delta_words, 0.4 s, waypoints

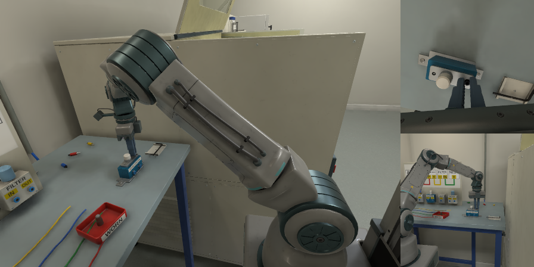R -264 384 659, 0 100 0, -9 0 100, 9. Base. Camera 453, -2 44 90, 100 5 0

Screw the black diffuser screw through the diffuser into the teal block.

R right 1 up 2 tipaway 0 open 15 B500500500
